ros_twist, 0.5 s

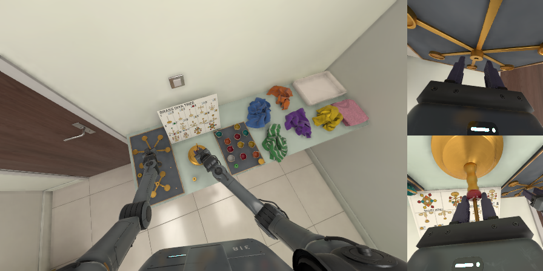R 459 12 117, 58 34 -74, -50 87 0, 29. L 526 368 43, 59 31 -74, -47 88 -1, 46. Base. Head -6 69. Camera 216 -6 1033, 36 -4 -93, -10 -99 0

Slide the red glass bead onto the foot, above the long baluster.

right_twist: {linear: {x: 0.000, y: 0.000, z: 0.000}, angular: {x: 0.00, y: 0.00, z: 0.01}}
right_gripper: {position: 0.000}
left_twist: {linear: {x: -0.001, y: 0.000, z: -0.020}, angular: {x: 0.00, y: 0.01, z: 0.00}}
left_gripper: {position: 0.046}
cmd_vel: {linear: {x: 0.000, y: 0.000}, angular: {z: 0.000}}
head: {pan: 0.00, tilt: 0.00}
